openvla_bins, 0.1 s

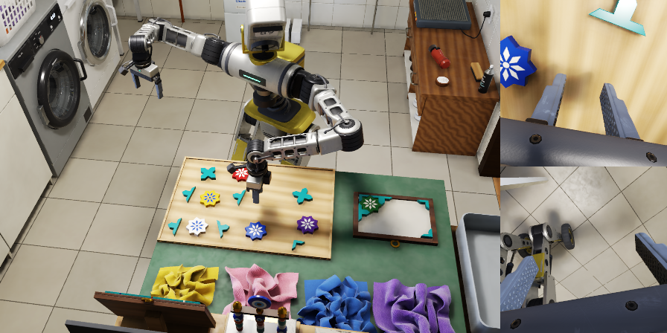R -396 -299 1992, 3 69 72, -81 -40 42, 110. L 27 98 1751, 3 70 72, 25 -70 67, 40. Base. Camera 1413, -3 -69 -72

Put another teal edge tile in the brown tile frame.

128 128 128 128 128 128 255 110 125 132 128 128 129 92 128 128 128
